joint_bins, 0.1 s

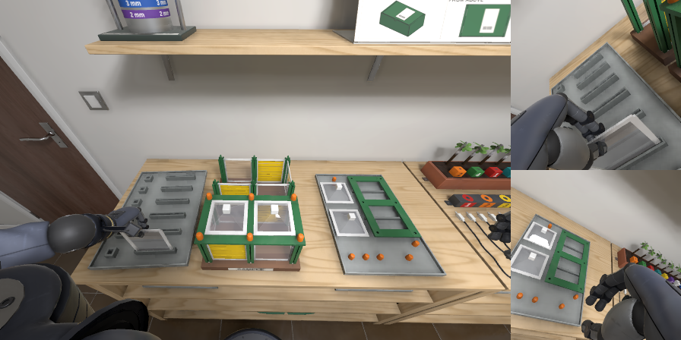R joints 68 96 -55 131 78 -69 39, 421 -371 351, 1 0 -100, 100 1 1, 18, tips 15 30 125, 24 63 125, 6 64 125, -10 40 66, -21 39 60. L joints 75 116 -114 137 23 -41 74, 290 450 147, 0 0 -100, -94 -35 0, 0, tips 15 -42 124, 25 -53 126, 7 -53 124, -10 -40 62, -21 -40 55. Torso joints 837. Base. Head 18 44. Camera 128 26 693, 68 22 -70, 31 -95 0

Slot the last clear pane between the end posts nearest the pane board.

128 128 128 128 128 128 128 48 128 128 128 128 128 128 128 128 128 128 128 128 128 128 128 124 131 139 131 139 128 120 0 128 128 128 128 128 128 128 128 128 128 128 127 128 128 128 128 128 128 128 128 128
